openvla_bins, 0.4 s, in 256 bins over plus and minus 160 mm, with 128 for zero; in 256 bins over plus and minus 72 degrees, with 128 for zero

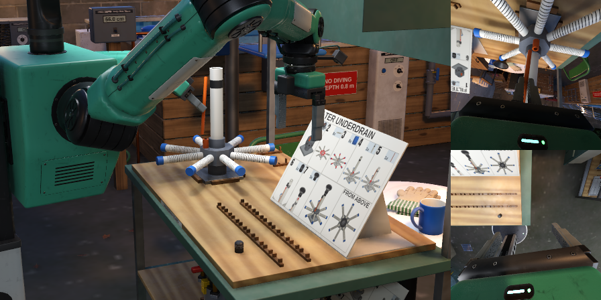R 150 -45 1371, 0 96 28, 52 24 -82, 110. L -75 -132 2037, 67 59 45, -37 -26 89, 9. Base. Camera 698, -1 -96 -28

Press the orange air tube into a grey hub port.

128 128 128 128 128 128 255 127 125 138 130 134 125 0 128 128 128
